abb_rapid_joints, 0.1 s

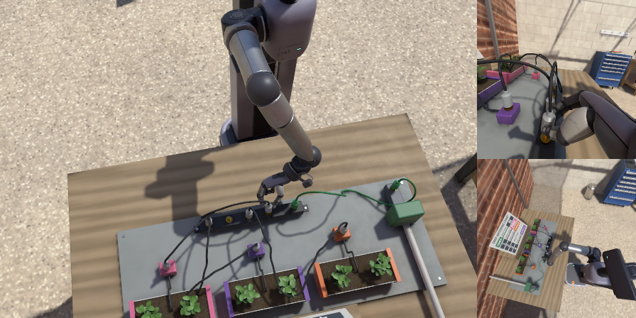R joints 109 7 25 92 83 79 29, 533 -210 916, 59 -34 -74, -44 -90 6, 15, tips 12 25 104, 19 53 105, 6 51 104, -9 36 47. Torso joints 832. Base. Camera 987 -450 2263, -42 13 -90, 30 95 0
MoveAbsJ [109.3,6.7,24.9,91.7,83.4,78.9,29.1], vmax, fine, tool0;
g_MoveTo 14.8;
Set_thumb [12.3,24.5,104.1];
Set_index [18.8,53.0,105.3];
Set_middle [5.8,51.0,104.4];
Set_ring [-9.1,36.0,46.5];
Set_torso [831.6];
Set_base [0.0,0.0,0.0];

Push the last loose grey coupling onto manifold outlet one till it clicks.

MoveAbsJ [108.0,6.4,24.6,90.7,83.0,78.6,29.5], vmax, fine, tool0;
g_MoveTo 0.0;
Set_thumb [14.8,41.4,98.4];
Set_index [17.4,40.6,100.8];
Set_middle [5.6,46.6,102.5];
Set_ring [-9.1,36.1,46.4];
Set_base [0.0,-0.1,0.0];
